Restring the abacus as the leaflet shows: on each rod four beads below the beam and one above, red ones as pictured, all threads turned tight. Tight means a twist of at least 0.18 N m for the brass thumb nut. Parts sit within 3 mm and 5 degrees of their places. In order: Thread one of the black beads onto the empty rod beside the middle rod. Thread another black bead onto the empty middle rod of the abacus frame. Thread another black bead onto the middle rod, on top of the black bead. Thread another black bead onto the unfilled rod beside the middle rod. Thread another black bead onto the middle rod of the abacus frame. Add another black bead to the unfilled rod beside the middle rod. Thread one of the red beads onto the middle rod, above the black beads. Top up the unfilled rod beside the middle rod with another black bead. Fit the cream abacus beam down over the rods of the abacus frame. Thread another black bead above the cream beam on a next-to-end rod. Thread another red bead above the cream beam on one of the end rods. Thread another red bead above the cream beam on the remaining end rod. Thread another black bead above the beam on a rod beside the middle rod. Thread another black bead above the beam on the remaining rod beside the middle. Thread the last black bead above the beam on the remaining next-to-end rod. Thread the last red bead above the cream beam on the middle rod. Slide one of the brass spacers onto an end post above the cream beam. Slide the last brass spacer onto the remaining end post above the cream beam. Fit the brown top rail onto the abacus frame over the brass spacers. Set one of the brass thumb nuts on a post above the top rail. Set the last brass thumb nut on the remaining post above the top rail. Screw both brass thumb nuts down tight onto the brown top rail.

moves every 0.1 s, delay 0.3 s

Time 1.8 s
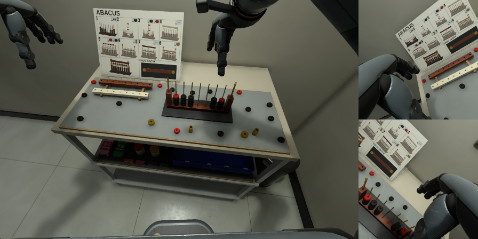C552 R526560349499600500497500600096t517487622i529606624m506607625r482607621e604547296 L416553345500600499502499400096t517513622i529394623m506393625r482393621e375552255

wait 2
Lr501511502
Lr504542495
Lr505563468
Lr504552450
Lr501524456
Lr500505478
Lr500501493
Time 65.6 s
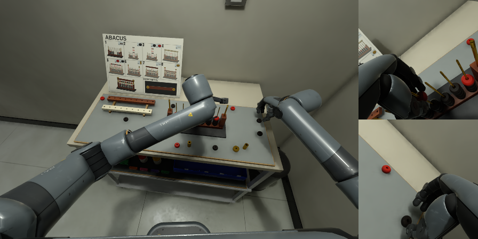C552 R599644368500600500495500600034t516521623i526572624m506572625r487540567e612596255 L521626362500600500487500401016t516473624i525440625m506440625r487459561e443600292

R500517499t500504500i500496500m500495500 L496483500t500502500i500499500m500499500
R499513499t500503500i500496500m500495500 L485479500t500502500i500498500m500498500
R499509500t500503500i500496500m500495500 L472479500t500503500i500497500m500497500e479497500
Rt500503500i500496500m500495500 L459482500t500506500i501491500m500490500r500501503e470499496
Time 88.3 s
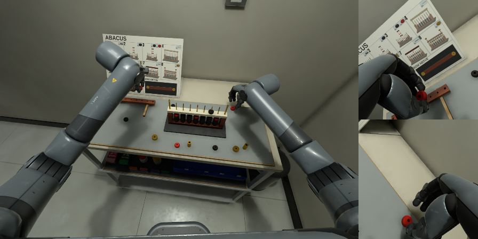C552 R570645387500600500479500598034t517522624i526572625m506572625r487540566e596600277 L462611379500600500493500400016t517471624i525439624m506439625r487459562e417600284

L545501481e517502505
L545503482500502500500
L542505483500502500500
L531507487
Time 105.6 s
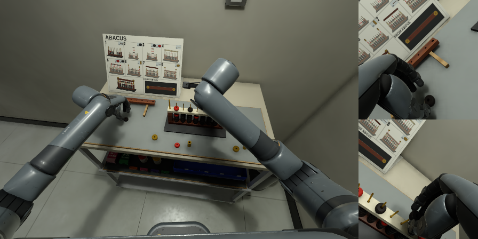C552 R527613361500600500513500599016t517528623i525561625m506561625r487541560e582606281 L436644370500600500470500405034t517478624i526428625m506428625r487460567e400603262

R501504501
R501508502
R501511501
R500512500
R500515500t499504500i500497499
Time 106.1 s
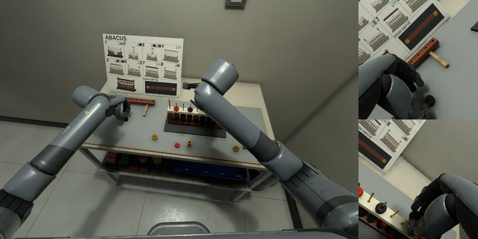C552 R527613361500600500513500599016t517528623i525561625m506561625r487541560e582606280 L436644370500600500470500405034t517478624i526428625m506428625r487460567e401603262

R500518500
R500519500e505502493
R500518500
R500511499
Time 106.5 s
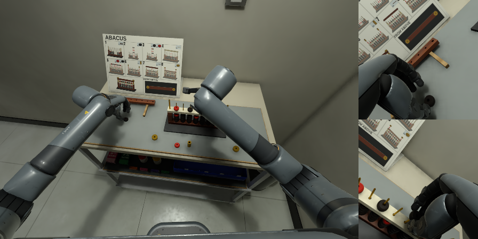C552 R527619361500600500513500599016t517528623i525561625m506561625r487541560e582608278 L436644370500600500470500405034t517478624i526428625m506428625r487460567e400603262

hold
hold
R500500500
Rt501503499i500498499 L500501500t500496500i500504500m500504500
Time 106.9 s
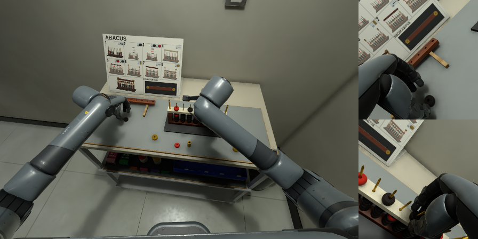C552 R527626361500600500513500599016t516528624i525561625m506561625r487541560e583609276 L436644370500600500470500405034t517478624i526428625m506428625r487460567e400603262

R500499500t500501500i500499500m500499500 L500507500t500494500i499506500m500506500
R500497500t500499500i500501500m500501500 L500515500t500494500m500506500
R500489500t500499500i500501500m500502500 L500519500t500495500i499506500m500506500
R500481499t500498500i500502500m500503500 L500519500t500495500i499506500m500506500
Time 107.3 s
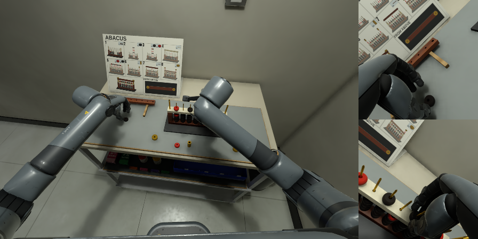C552 R527626361500600500513500599016t516528624i525561625m506561625r487541560e584609276 L436645370500600500470500405032t517477624i526429625m506429625r487460567e401603262

R503474495500499500500t500497500i500503500m500503500 L500514500t500495500i499506500m500506500
R507473490500498500500t500497500i501506500m500505500r500499503 L500509500t500495500i499506500m500506500
R513481481500498500500t501499500r500499504 Lt500496499i500502499m500502499r500500499
R519493474500498500500r500499505 Lt500494498i500502499m500502498r500500497
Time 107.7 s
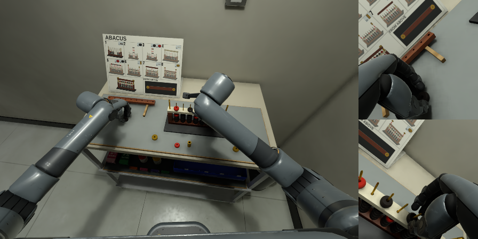C552 R527622361500600500513500599019t516527624i525562625m506563625r487541560e583608277 L436652370500600500470500405018t517471624i525436625m506437625r487460567e402605262

R525505468499497500500
R528513465499496500500r500500502 Lt501494498r500500497
R530517468499496500500 L500505499r500500497
R531519473499496500500
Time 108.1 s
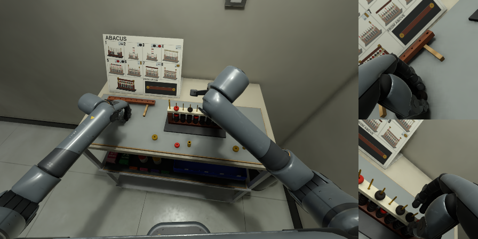C552 R533614354500600501510499600027t516525624i525568625m506568625r487540564e587608274 L436653371500600500470500405016t517471624i525438625m506438625r487460566e403605262

R533522477500497499500e525493451
R534524481500497499500 Lr500499499
R535526485499496500500
R537528489499496500500
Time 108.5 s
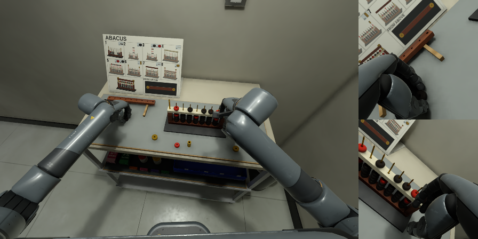C552 R546620339499600500504500600027t516525624i525568625m506568625r487540566e599609253 L436653371500600500470500405016t517471624i525438625m506438625r487460562e402605262

R536528494500497500500
R533528497500498500500
R523523499500498500500
R513517500
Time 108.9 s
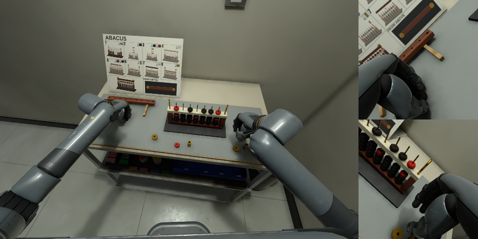C552 R561631332500600500498500600027t517525624i525568625m506568625r487540566e607604233 L436653371500600500470500405016t517471623i525438625m506438625r487459561e402605262

R506509500
L500503499
L501496499
L505487499
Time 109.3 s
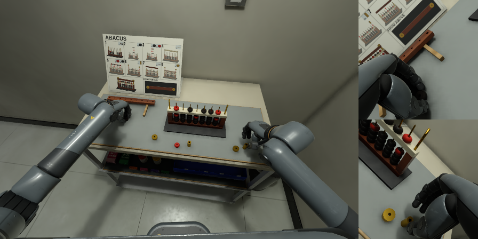C552 R572641331500600500495500600027t517525624i525568625m506568625r487540566e608601225 L436653370500600500470500405016t517471623i525438625m506438625r487459561e402605262

L515474499500499500500
L525466497500498500500
L532463497500497500500e504497511
L534464497500497501500
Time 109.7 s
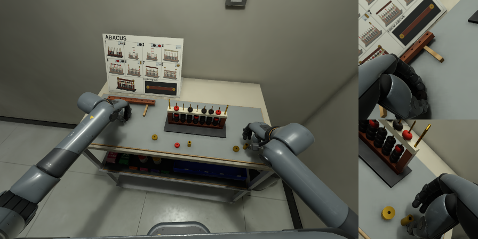C552 R572642330500600500495500600027t517525624i525568625m506568625r487540566e608601224 L437650370500600500470500405016t517471623i525438625m506438625r487459561e402605262

L535463497500497500500
L536464496500497500500
L537464497500497500500
L537465497500497500500
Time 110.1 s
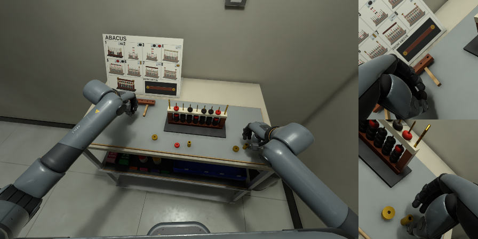C552 R572642331500600500496500600027t517525624i525568625m506568625r487540566e608601224 L449635369500600500474500404016t517470623i525438625m506438625r487459561e404604266

L538470497
L539475496499498500500
L541480496499497500500
L542485496500497500500
